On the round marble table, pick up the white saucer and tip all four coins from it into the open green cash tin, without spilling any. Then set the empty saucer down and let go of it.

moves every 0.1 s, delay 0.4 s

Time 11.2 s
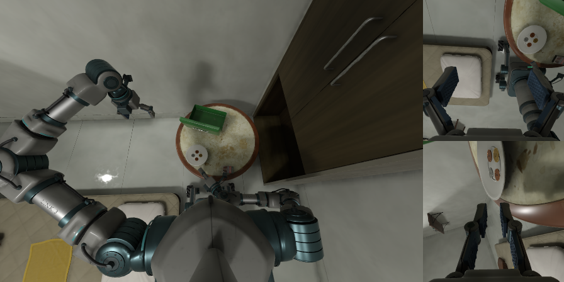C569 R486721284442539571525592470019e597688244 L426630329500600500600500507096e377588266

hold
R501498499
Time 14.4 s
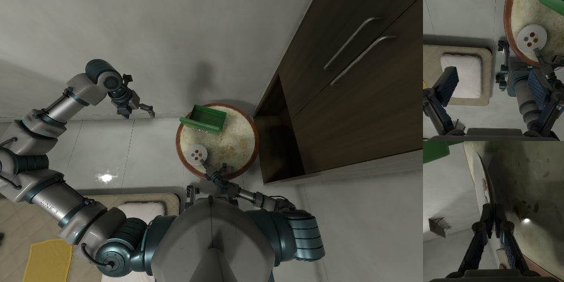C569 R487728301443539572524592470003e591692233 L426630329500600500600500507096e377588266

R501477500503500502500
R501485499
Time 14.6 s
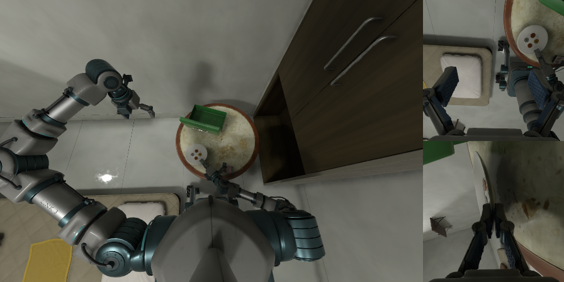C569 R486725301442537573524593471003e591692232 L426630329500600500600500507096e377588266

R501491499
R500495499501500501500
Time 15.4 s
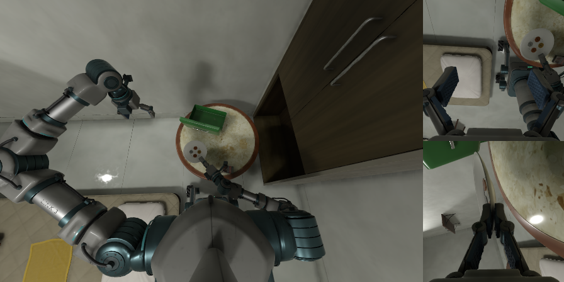C569 R486712301441531574519595476003e593692231 L426630329500600500600500507096e377588267

R497459491e500499511
R497451498e497500518
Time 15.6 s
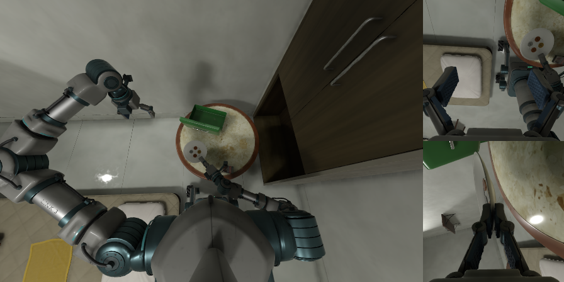C569 R487712301441531574519595476003e593692231 L426630329500600500600500507096e377588266

R497448508e493499528
R498451520501499501500
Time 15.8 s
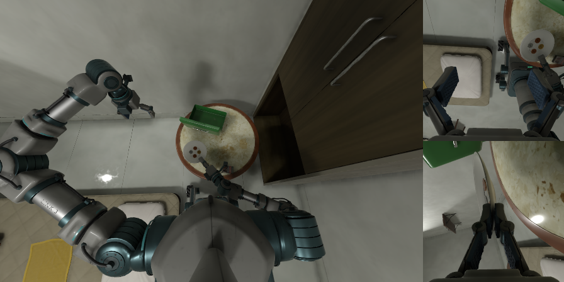C569 R486709300441531574519595476003e593691231 L426630329500600500600500507096e377588267

R499454530
R501460538e493489546
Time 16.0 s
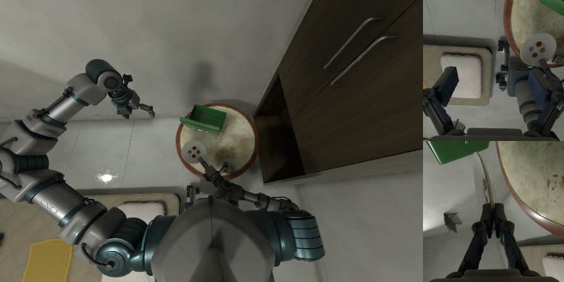C569 R486701298441531574519595476003e593691233 L426630329500600500600500507096e377588266

R503466543
R504471546501499501500
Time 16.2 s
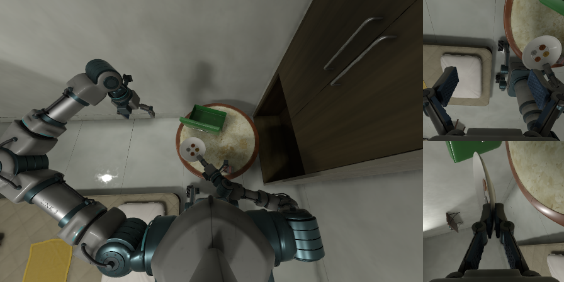C569 R485690300441531574519595476003e592691239 L426630329500600500600500507096e377588267

R505475547e502479540
R507480549e505476537
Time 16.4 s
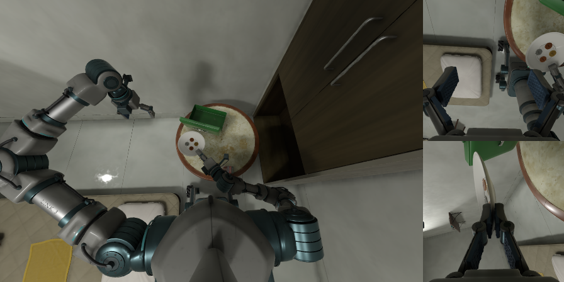C569 R484681306440531574519595476003e590690248 L426630329500600500600500507096e377588266

R508484551501499500500e505477532
R509488552e505477528
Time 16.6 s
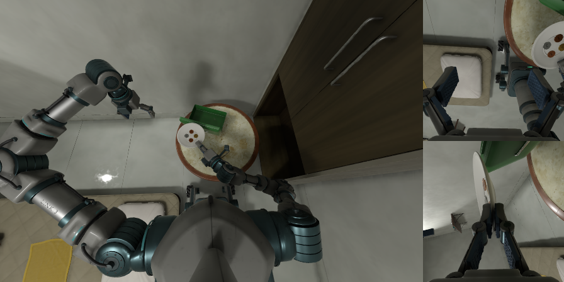C569 R485674316440531574519595476003e589687258 L426630329500600500600500507096e377588266

R510492552501499501500
R512497552
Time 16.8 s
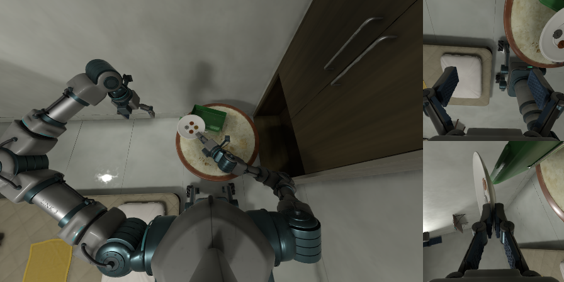C569 R485669326439531573519595476003e590682266 L426630329500600500600500507096e377588266

R513502552501499501500
R514507550501499500500e503478519
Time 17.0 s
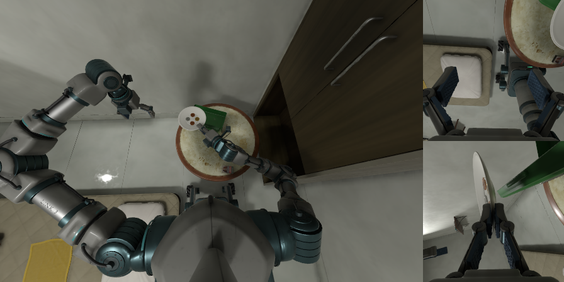C569 R487666337439531573520595477003e591677273 L426630329500600500600500507096e377588266

R516512549501499500500
R519518546501498500500
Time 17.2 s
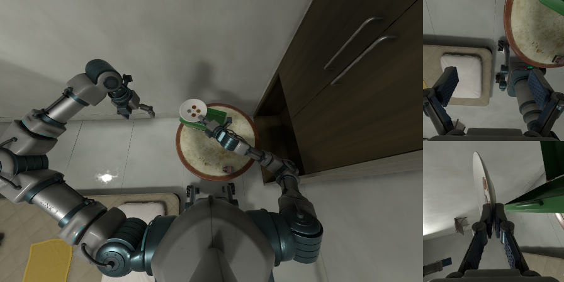C569 R488664348438531572520595477003e592672279 L426630329500600500600500507096e377588266

R520525542501498500500
R522531536502498498500
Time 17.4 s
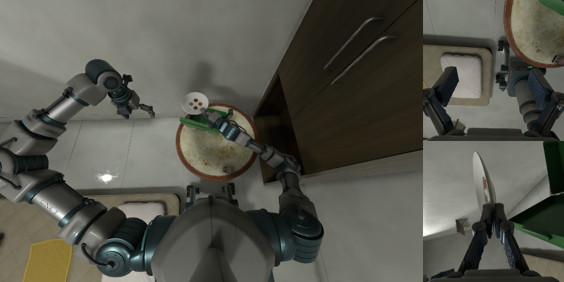C569 R490665360437530571520595477003e592668283 L426630328500600500600500507096e377588266

R524537530504497496500
R526540523507495493500
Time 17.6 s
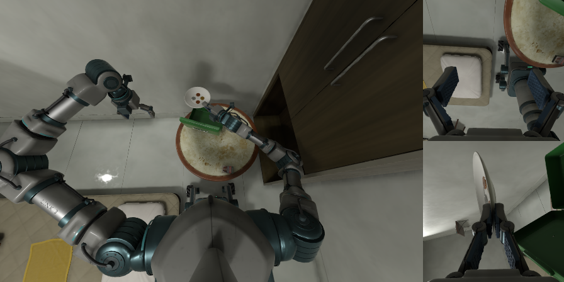C569 R493667371436530571520595478003e593663287 L426630329500600501600500507096e377588266

R528541517510494490500
R526539509512493488500
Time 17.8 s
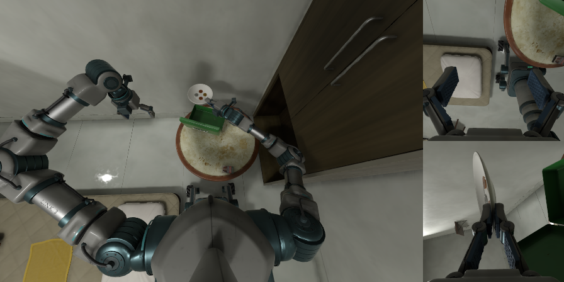C569 R497673380434530569521595478003e593659290 L426630329500600500600500507096e377588266

R521535502513492487500
R516530497513492487500
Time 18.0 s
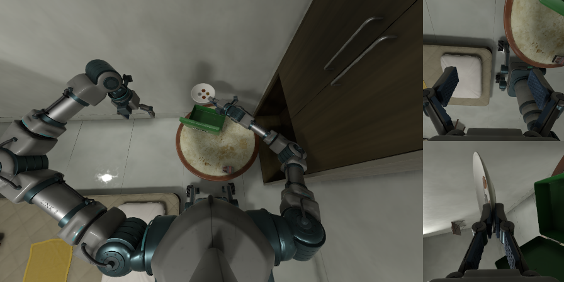C569 R501680387433530568524595481003e593654293 L426630328500600500600500507096e377588266

R513527495513492488500
R509522493513492488500
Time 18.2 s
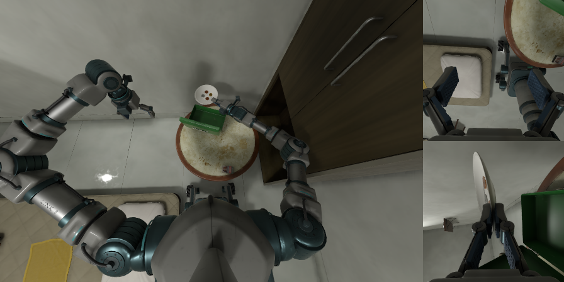C569 R506690391432530567531595490003e593648296 L426630328500600500600500507096e376588266

R505516493513492488500
R502508494513493489500
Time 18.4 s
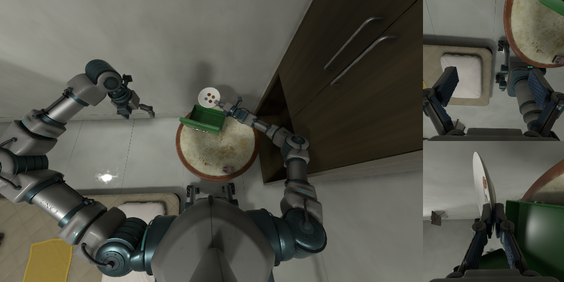C569 R511698392430530565540592501003e592646298 L426630328500600500600500507096e376588266

R499501495513493489500
R497495497512492488500
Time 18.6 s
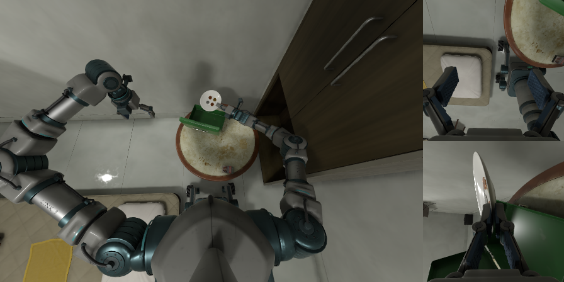C569 R514704392429530564548587512003e590647298 L426630328500600500600500507096e376588266

R495491497512492488500
R494491496512492488500
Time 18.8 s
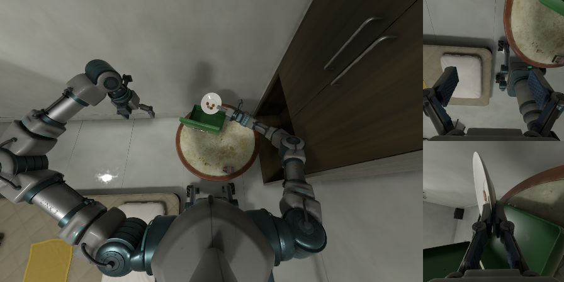C569 R515708391428530562554580524003e589648298 L426630328500600500600500507096e376588265

R494492495512492488500
R494491495512492488500
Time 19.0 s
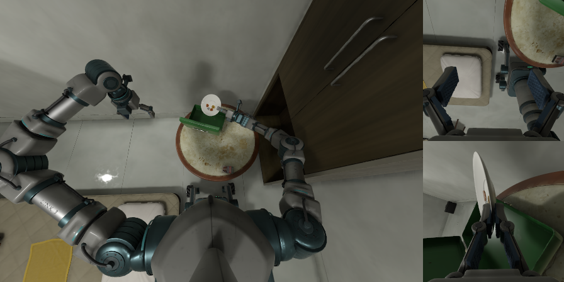C569 R514709390427531561560573534003e589649297 L426630328500600500600500507096e376588265

R493491494512491488500
R493491494512491488500
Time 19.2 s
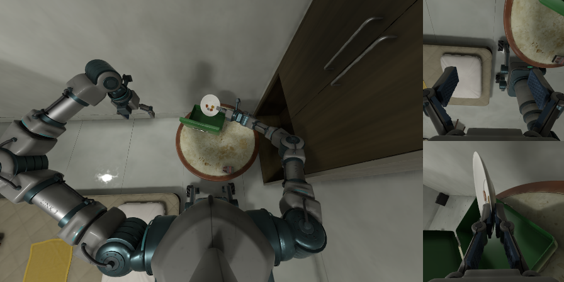C569 R513708389426533559564563544003e589647298 L426630328500600500600500507096e376588265

R493491493512491488500
R493492492512492488500
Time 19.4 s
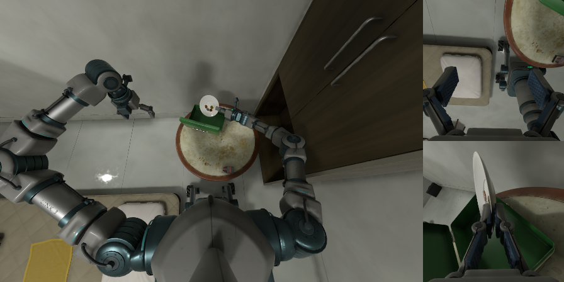C569 R512706389426534558566553553003e590646299 L426630328500600500600500507096e376588266

R492491492512491488500
R492491491512491489500
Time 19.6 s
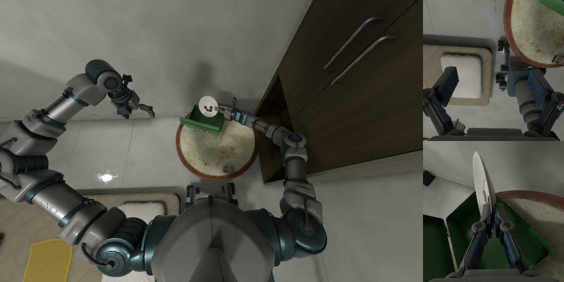C569 R510705388426537556567541562003e590644300 L426630328500600500600500507096e376588266

R493491491512491489500
R494493490512491488500
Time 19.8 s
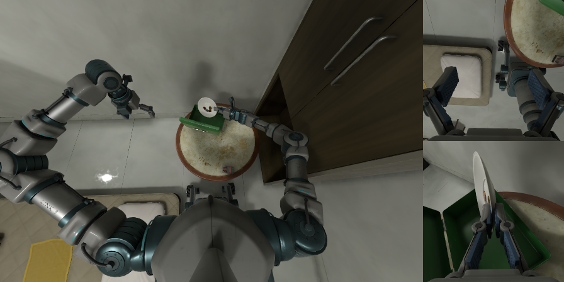C569 R509704387426539554566529569003e590642300 L426630328500600500600500507096e376588266

R494492491512491488500
R494493490512491489500
